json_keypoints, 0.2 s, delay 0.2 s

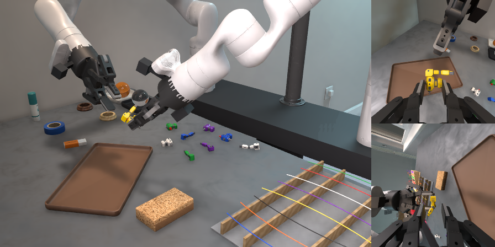R 648 -81 929, 7 86 -50, 13 -51 -85, 34. L 629 8 897, 24 -73 -65, -93 -37 8, 34. Camera 1137 660 1248, -64 -65 -41, -70 71 -1
{"right": {"points": [639.3, -184.4, 989.9, 644.0, -67.4, 952.3, 651.2, -94.8, 906.4]}, "left": {"points": [600.7, 95.2, 973.9, 604.5, -1.9, 898.5, 654.2, 18.1, 894.5]}}

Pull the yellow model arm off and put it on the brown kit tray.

{"right": {"points": [641.9, -156.2, 975.0, 646.2, -39.5, 936.6, 653.2, -67.2, 890.9]}, "left": {"points": [600.8, 94.9, 974.0, 620.1, 4.0, 897.3, 638.7, 11.5, 895.8]}}
